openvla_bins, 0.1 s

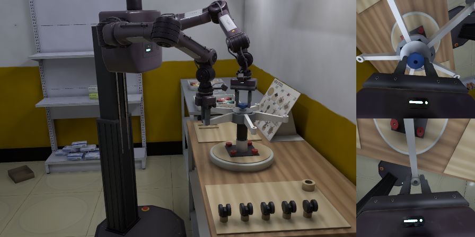R 122 12 1513, 2 95 30, 37 27 -89, 24. L 298 -63 1563, 3 95 31, -91 -10 41, 44. Base. Camera 693, -3 -95 -30

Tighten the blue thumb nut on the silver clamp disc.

128 128 128 128 128 128 48 128 128 128 129 168 141 79 128 128 128
